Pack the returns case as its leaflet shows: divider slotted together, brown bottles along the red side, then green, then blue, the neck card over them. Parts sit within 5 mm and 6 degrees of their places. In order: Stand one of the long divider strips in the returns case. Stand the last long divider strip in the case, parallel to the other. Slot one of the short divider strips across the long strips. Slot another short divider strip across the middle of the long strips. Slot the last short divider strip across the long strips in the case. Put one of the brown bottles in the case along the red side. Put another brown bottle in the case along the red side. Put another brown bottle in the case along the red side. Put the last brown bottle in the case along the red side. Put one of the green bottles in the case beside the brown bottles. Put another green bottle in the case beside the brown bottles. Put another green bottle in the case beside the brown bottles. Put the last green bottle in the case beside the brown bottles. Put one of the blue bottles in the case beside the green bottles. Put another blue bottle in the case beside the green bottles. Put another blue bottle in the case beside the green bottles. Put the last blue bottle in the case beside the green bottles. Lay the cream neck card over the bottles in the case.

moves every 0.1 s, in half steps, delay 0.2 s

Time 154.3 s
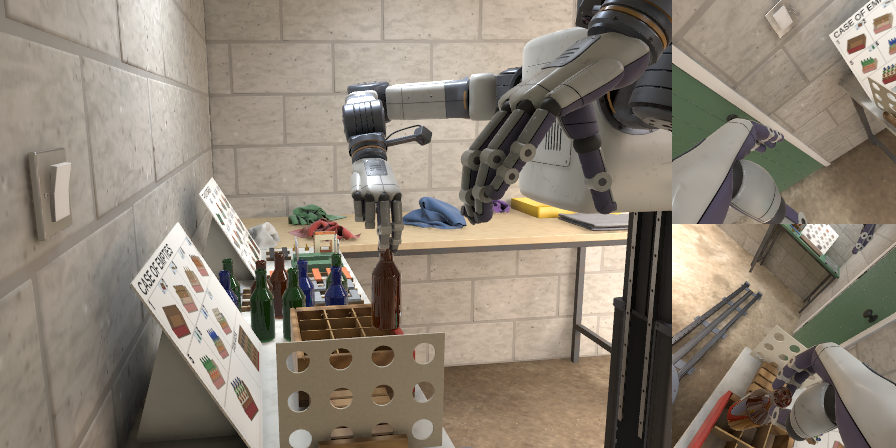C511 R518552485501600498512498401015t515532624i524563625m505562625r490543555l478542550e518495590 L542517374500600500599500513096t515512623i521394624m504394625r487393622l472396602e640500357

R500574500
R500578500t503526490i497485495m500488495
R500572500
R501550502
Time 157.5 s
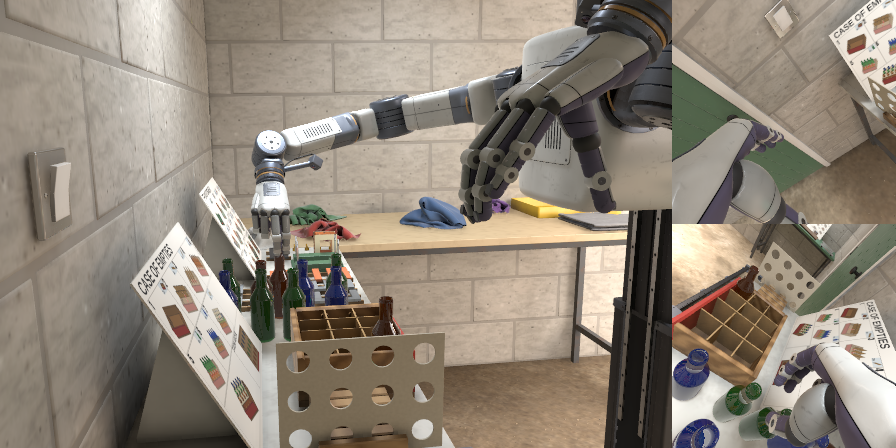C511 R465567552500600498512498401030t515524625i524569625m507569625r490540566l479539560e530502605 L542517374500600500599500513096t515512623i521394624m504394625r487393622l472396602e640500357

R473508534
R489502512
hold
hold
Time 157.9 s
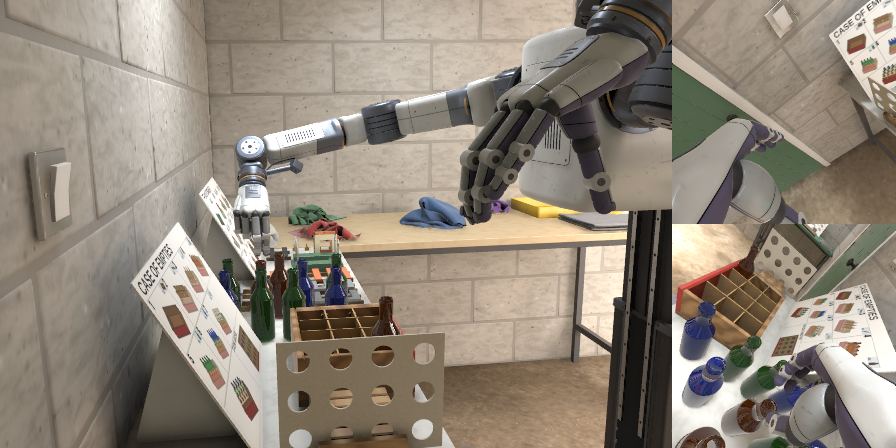C511 R457570563500600498512498401030t515524625i524569625m507569625r490540566l479539560e527504601 L542517374500600500599500513096t515512623i521394624m504394625r487393622l472396602e640500357

hold
R498510501
R498520501
R498532501
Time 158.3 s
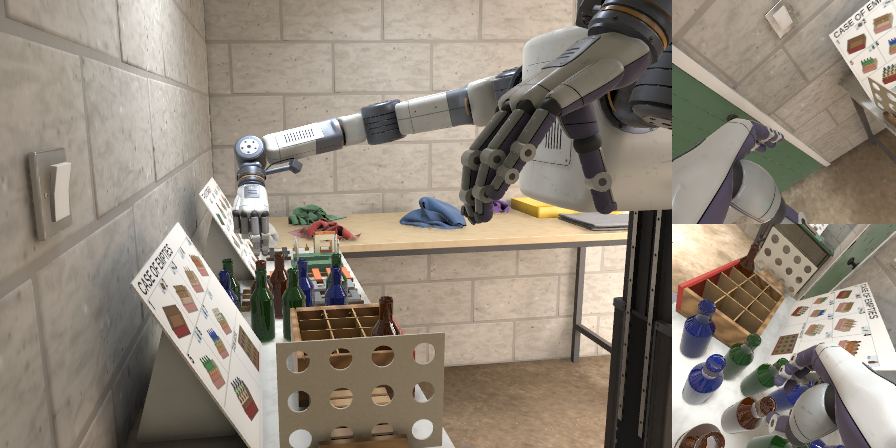C511 R456570563500600498512498401030t515524625i524569625m507569625r490540566l479539560e527504601 L542517374500600500599500513096t515512623i521394624m504394625r487393622l472396602e640500357

R498536501t500506500i500495500m500495500
R500534500
R500526500t500506500i500495500m500495500
R500516500t500505500i500494500m500495500
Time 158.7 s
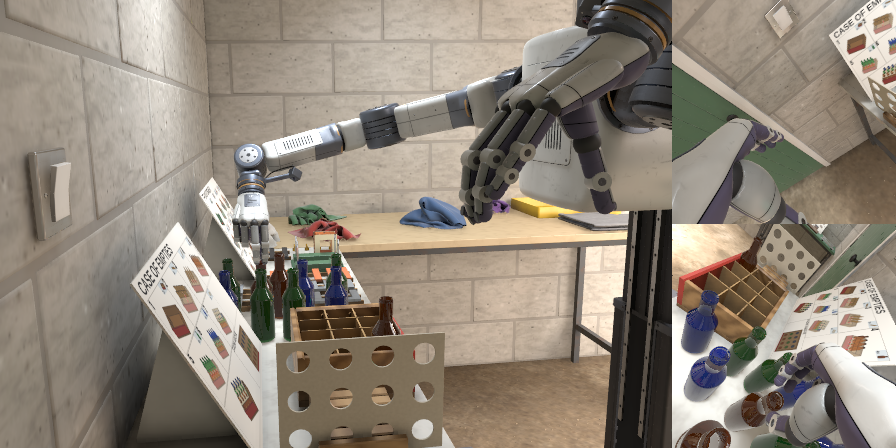C511 R456576563500600498513498401025t515527625i524567626m507567625r490540566l479539560e526508599 L542517374500600500599500513096t515512623i521394624m504394625r487393622l472396602e640500357

R500508500t500500499m500495500
Rt500505498i499498499m500498499
Rt501516495i498495497m499495497r500500498l500500498
Rt503526491i498491496m499492495r500500497
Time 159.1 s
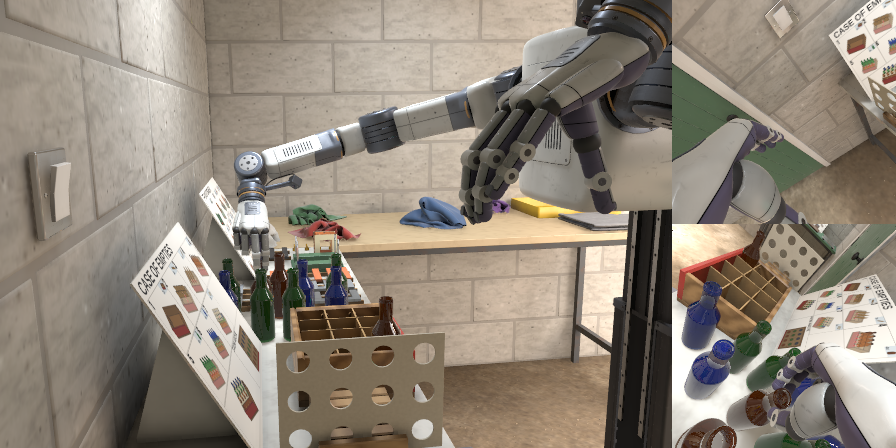C511 R456579563500600498512498401019t515528625i524562626m507562626r490540566l479539560e526509598 L542517374500600500599500513096t515512623i521394624m504394625r487393622l472396602e640500357

Rt503526490i498488496m499489495r500500497l501500497
Rt503524491r500500497
R500492500r500500497l501501498
R499474498r500500497l500500498e499482506
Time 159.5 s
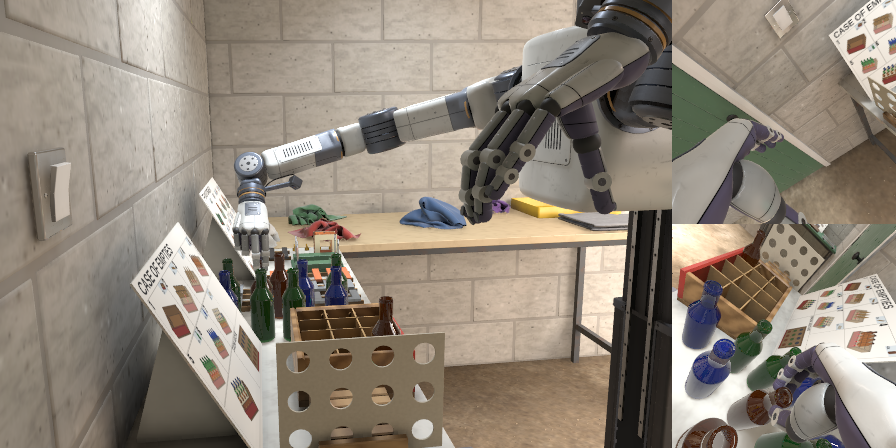C511 R456579563500600498512498401016t515532624i524563625m506563624r490540563l479539558e526509598 L542517374500600500599500513096t515512623i521394624m504394625r487393622l472396602e640500357

R499442498r500500497l500500498e504466515
R500408500e509454521
R504384499r500501497l500501498e512448524
R506374495
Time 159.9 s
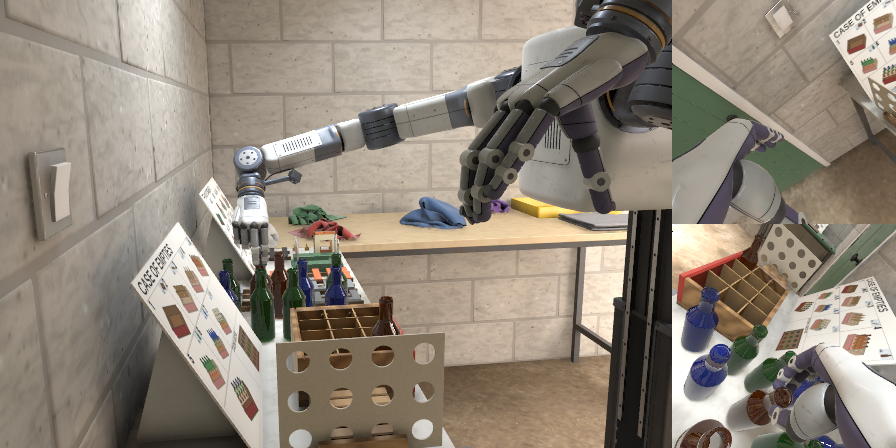C511 R456571563500600498512498401016t515532624i524563625m506563625r490540559l479540554e527503601 L541517374500600500599500513096t515512623i521394624m504394625r487393622l472396602e640500357

R515378483
R529388466500498500500t502523492i498487496r499501499l500501498
R549410446500486500500
R569440429499470498500e508478509
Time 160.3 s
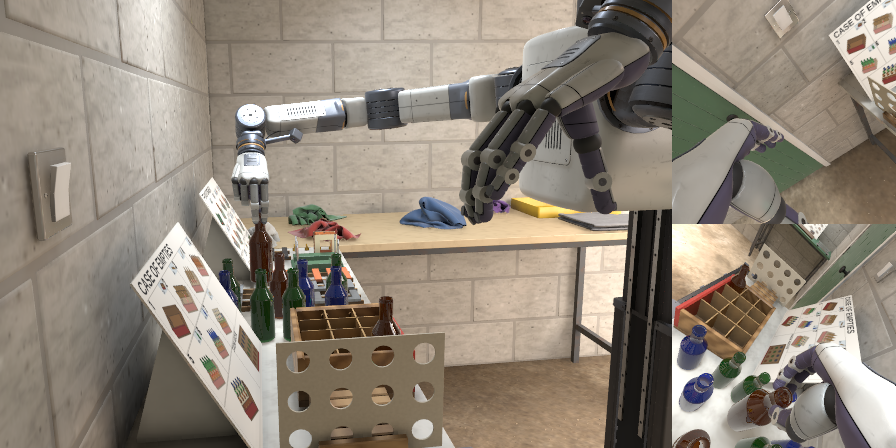C511 R458546561500600498512498401016t515532624i524563625m506563625r490541557l478541553e530493606 L542517374500600500599500513096t515512623i521394624m504394625r487393622l472396602e640500357

R579472416499462498500r500502499e500488503
R584498410500462497500e499498498
R584514410499466498500e493504495
R584522410499468498500e490506490
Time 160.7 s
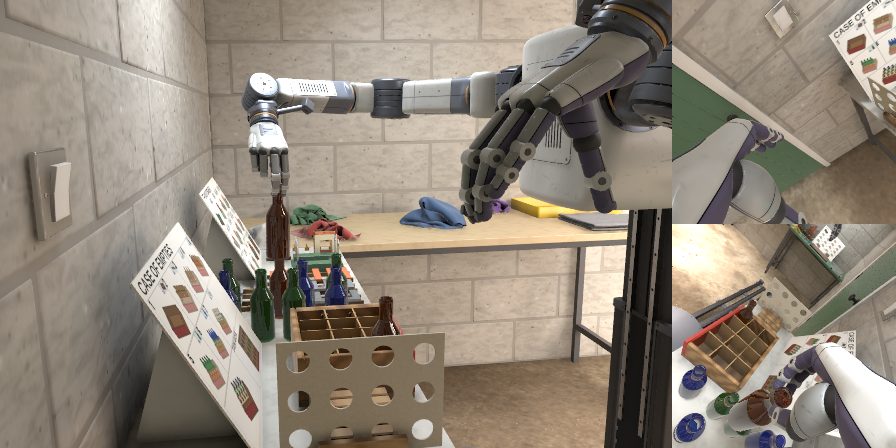C511 R472536546500600499532499405016t515532624i524563625m506563625r490543556l478542551e531491607 L542517374500600500599500513096t515512623i521394624m504394625r487393622l472396602e640500357

R584524410499468498500e485508484
R585526408500468500500e477508478
R584524410500468500500
R584524410499468498500
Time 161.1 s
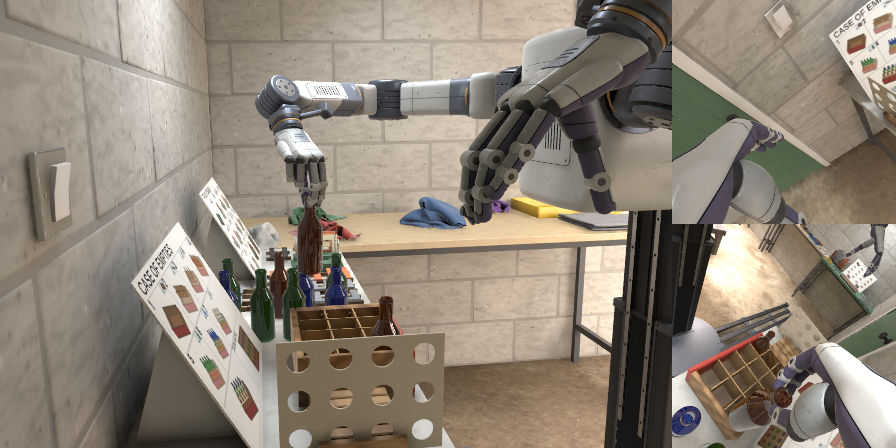C511 R490540527501600499553499415016t515532624i524563625m506563625r490543556l478542551e528492604 L542517374500600500599500513096t515512623i521394624m504394625r487393622l472396602e640500357

R581522412499470498500
R580524415499470498500e462510449
R572520427499474498500
R550514447498482501500
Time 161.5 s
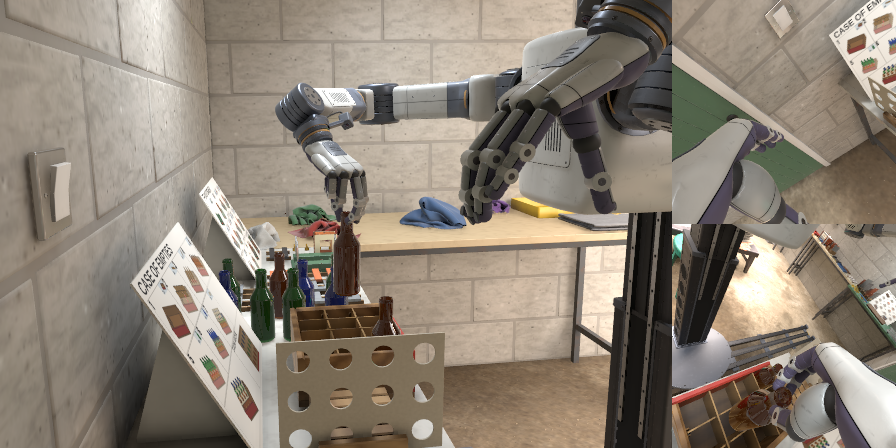C511 R507545509501600500571499430016t515532624i524563625m506563625r490543556l478542551e521495595 L542517374500600500599500513096t515512623i521394624m504394625r487393622l472396602e640500357

R529508469498490501500
R511502488499496498500
hold
hold
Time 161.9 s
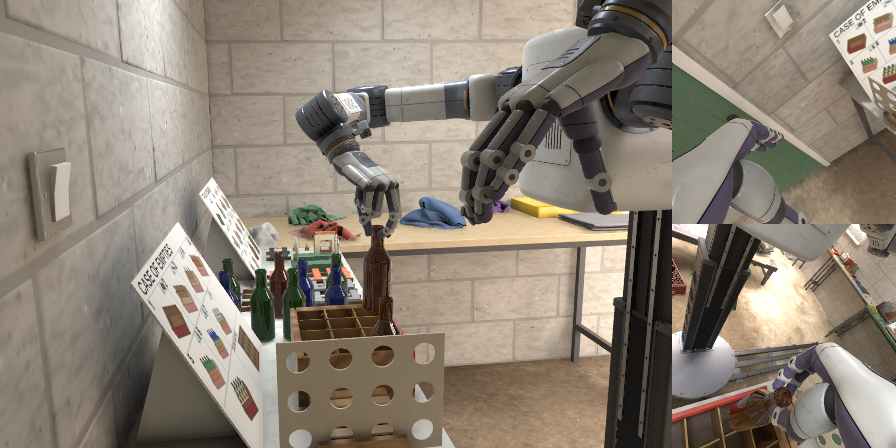C511 R516548499501600499579499438016t515532624i524563625m506563625r490543556l478542551e517496589 L542518374500600500599500513096t515512623i521394624m504394625r487393622l472396602e640500357

hold
R500516497502500499500
R500532497503500497500
R500546500
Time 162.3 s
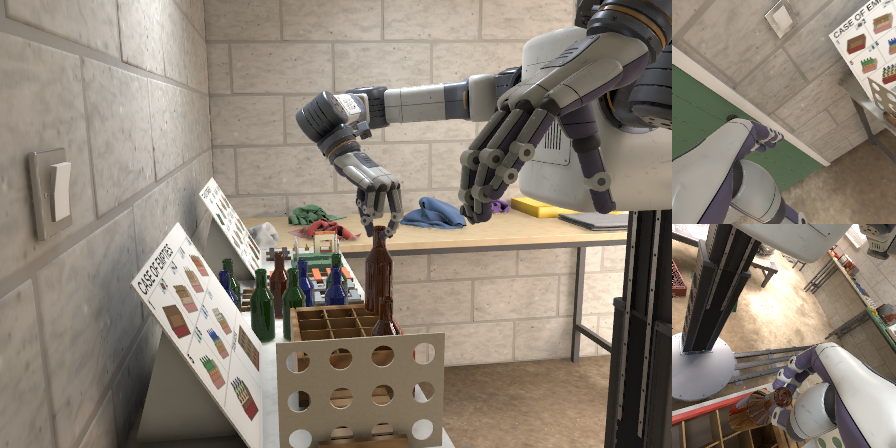C511 R516548499502600499579498439016t515532624i524563625m506563625r490543556l478542551e517496589 L542517374500600500599500513096t515512623i521394624m504394625r487393622l472396602e640500357

R498552501e500518497
R500564500
R500574500
R500578500
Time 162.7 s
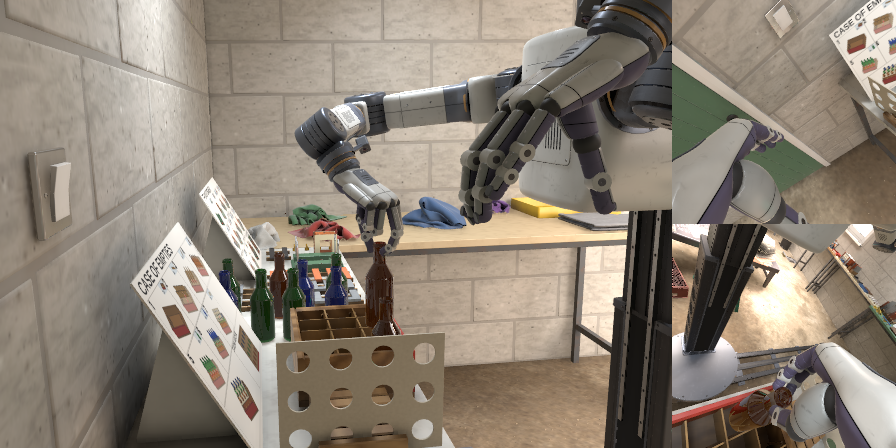C511 R516557499503600501579498439016t515532624i524563625m506563625r490543556l478542551e517500588 L542517374500600500599500513096t515512623i521394624m504394625r487393622l472396602e640500357

R500570500
R500550500e501518494
R500528500t501518494i498490497m500492497
R500510500t500506498i499497499m500497499
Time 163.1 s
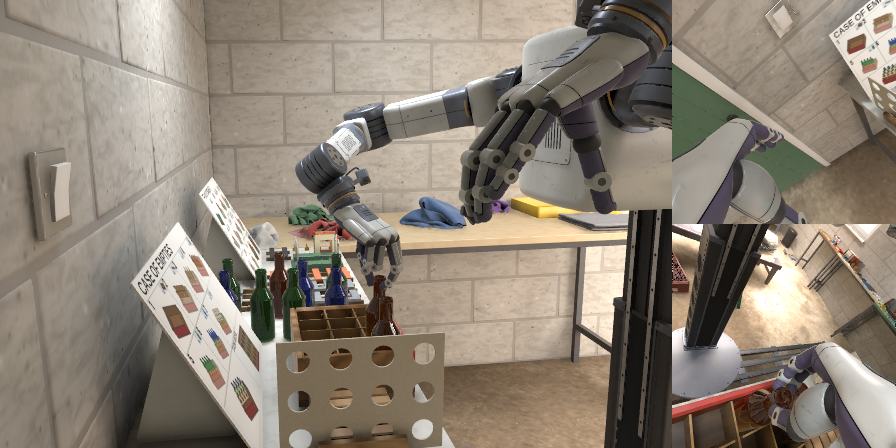C511 R516572499503600500579498439016t515532624i524563625m506563625r490543556l478542551e517507586 L542517374500600500599500513096t515512623i521394624m504394625r487393622l472396602e640500357

Rt500499500i500501500m500501500
R500502500t500497500i500503500m500503500
R500502500t500496500i500505500m500505500
Rt501494500i500506500m500507500r500498503l500499504
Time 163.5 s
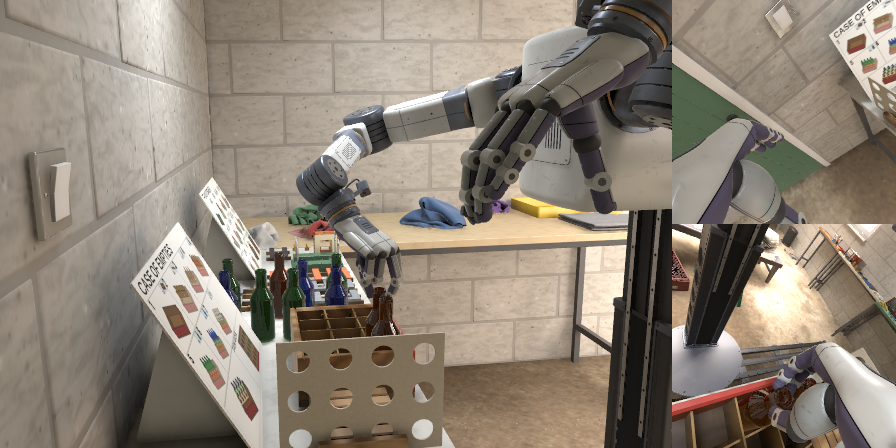C511 R516576499503600500579498439018t514530624i523564625m506564625r490543556l478542551e517508585 L542517374500600500599500513096t515512623i521394624m504394625r487393622l472396602e640500357

Ri500504500m501503500l500499503
Ri500501500r500498506l501498506
R500490500l500500503
R498474501l500500503
